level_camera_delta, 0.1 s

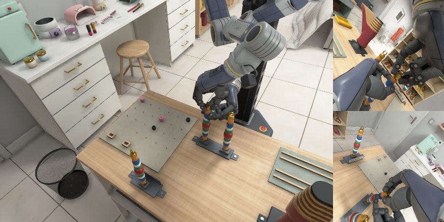R 84 458 464, -1 100 0, -97 -1 24, 11, tips 15 33 125, 24 57 126, 7 60 126, -10 42 56, -22 41 51. L 86 497 467, -89 17 -43, -44 0 90, 5, tips 15 -34 124, 15 -63 125, 7 -45 63, -10 -43 56, -22 -42 51. Base. Camera 652, -7 71 70, 100 9 0

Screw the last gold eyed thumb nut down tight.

R500500501500500500503t500497500i500502500m500502500r500499500l500500500 L499501500500500500495t500487496i502513496m500500500r500501500l500500500 B500500500
